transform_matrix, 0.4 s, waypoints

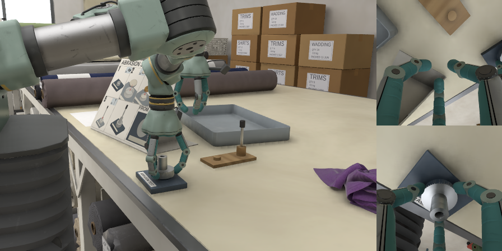R 441 26 34, 0 0 -100, 32 -95 0, 50, tips 0 -32 146, 29 16 146, -29 17 146. L 577 185 148, 0 0 -100, -8 -100 0, 30, tips 0 23 146, 20 -11 146, -20 -12 146. Base. Camera 227 -770 339, 32 92 -23, 94 -33 1
right matrix: 0.948 0.319 -0.001 0.441 0.319 -0.948 -0.005 0.026 -0.002 0.004 -1.000 0.034; gripper: 0.050; thumb: 0.000 -0.032 0.146; index: 0.029 0.016 0.146; middle: -0.029 0.017 0.146
left matrix: 0.996 -0.085 -0.003 0.577 -0.085 -0.996 0.000 0.185 -0.003 0.000 -1.000 0.148; gripper: 0.030; thumb: 0.000 0.023 0.146; index: 0.020 -0.011 0.146; middle: -0.020 -0.012 0.146
base: 0.000 0.000 0.000

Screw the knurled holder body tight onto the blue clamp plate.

right matrix: 0.814 -0.581 -0.001 0.441 -0.581 -0.814 -0.003 0.026 0.001 0.003 -1.000 0.032; gripper: 0.035; thumb: 0.000 -0.011 0.137; index: 0.001 0.001 0.132; middle: -0.001 0.000 0.132
left matrix: 0.996 -0.084 -0.003 0.577 -0.084 -0.996 0.000 0.185 -0.003 0.000 -1.000 0.148; thumb: 0.000 0.024 0.146; middle: -0.019 -0.011 0.146
